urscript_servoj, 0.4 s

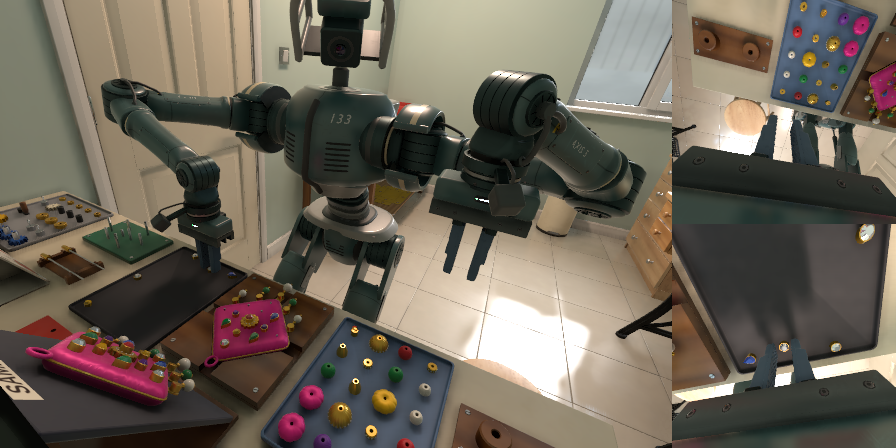R joints 99 34 -111 120 -91 73 -98, 359 -105 23, -1 0 -100, 5 -100 0, 21. L joints 96 83 -69 117 104 -113 41, 333 385 210, -1 -1 -100, 7 -100 1, 20. Torso joints 328. Base. Camera 740 411 451, -78 -43 -46, -51 86 7
servoj([1.7336, 0.5983, -1.9302, 2.0998, -1.5824, 1.2766, -1.7120]) # right
rq_move(207) # right
servoj([1.6674, 1.4554, -1.2000, 2.0446, 1.8203, -1.9751, 0.7116]) # left
rq_move(209) # left
set_torso([0.328])
set_base([0.000, 0.000, 0.0000])

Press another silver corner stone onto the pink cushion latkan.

servoj([1.7247, 0.5972, -1.9358, 2.0984, -1.5951, 1.2701, -1.7092]) # right
set_base([0.000, 0.000, 0.0002])
